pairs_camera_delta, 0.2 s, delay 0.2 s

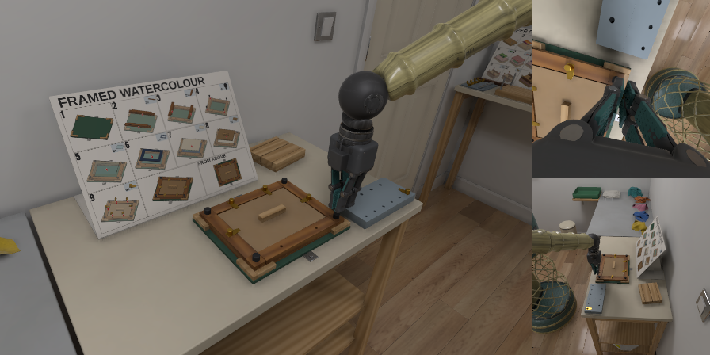R 164 49 757, -5 85 52, 62 44 -65, 6. Camera 1316, 5 -85 -52

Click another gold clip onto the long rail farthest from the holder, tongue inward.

position x=-82 y=+24 z=-47 rotation rx=-0.2 ry=-0.2 rz=+0.3 grip=+1
